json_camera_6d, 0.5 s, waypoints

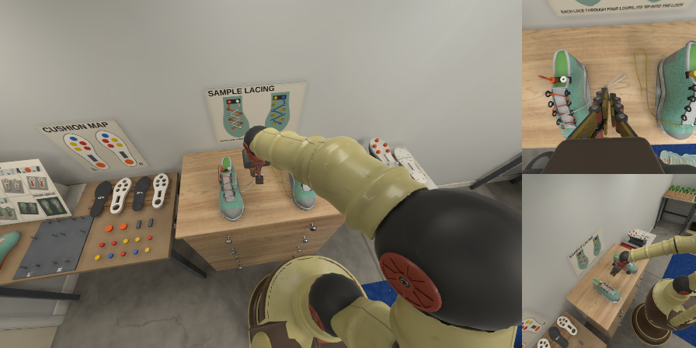R -24 -14 784, -7 27 96, 99 -12 10, 3. Camera 1733, 1 -58 -82
{"arm": {"position": [-0.024, -0.014, 0.784], "rotation": [-0.141, -0.957, 0.254, 0.988, -0.119, 0.101], "gripper": 0.003}}

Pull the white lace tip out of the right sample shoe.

{"arm": {"position": [-0.024, 0.111, 0.814], "rotation": [-0.142, -0.956, 0.257, 0.988, -0.121, 0.097], "gripper": 0.000}}
